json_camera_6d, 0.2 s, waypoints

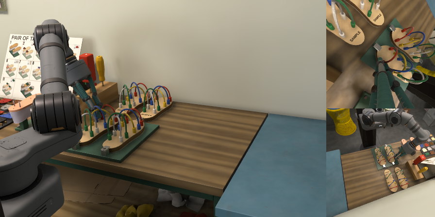R -228 20 1413, 48 87 13, 73 -31 -61, 14. Base. Camera 598, -6 -92 -39
{"arm": {"position": [-0.228, 0.020, 1.413], "rotation": [0.484, -0.389, 0.784, 0.730, -0.314, -0.607], "gripper": 0.014}, "base": [0.000, 0.000, 0.000]}

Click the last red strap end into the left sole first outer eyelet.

{"arm": {"position": [-0.228, 0.020, 1.413], "rotation": [0.478, -0.395, 0.784, 0.730, -0.319, -0.605], "gripper": 0.020}, "base": [0.000, 0.000, 0.000]}
